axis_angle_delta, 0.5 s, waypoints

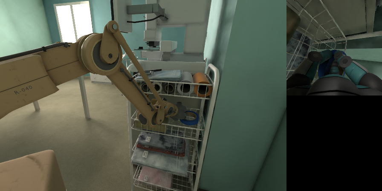R 304 -808 726, 30 -83 -46, -65 -53 54, 9, tips 0 -17 118, 9 5 120, -15 9 123. Camera -250 -277 1121, 84 -41 -36, -44 -90 0

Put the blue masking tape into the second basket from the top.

position: 0.8 -0.8 -4.6; rotation: 0.91 0.04 -0.41 10.7; gripper: 0.0; thumb: -0.3 1.6 -1.2; index: -0.3 -0.4 -0.3; middle: 2.5 -2.1 -2.5
